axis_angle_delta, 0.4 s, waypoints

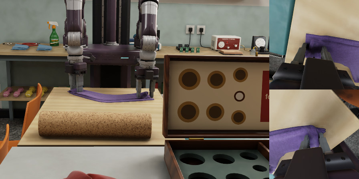R 383 -154 816, 3 3 -100, -68 -74 -4, 33. L 464 149 815, 1 -3 -100, 21 -98 3, 49. Base. Camera 1866 -6 1211, -96 8 -26, 7 100 3

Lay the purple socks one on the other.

right position: 0.1 0.1 -0.3; rotation: 0.74 0.25 -0.62 0.4; gripper: 3.5
left position: 0.0 -0.2 -0.4; rotation: -1.00 0.09 0.01 0.4; gripper: 3.6
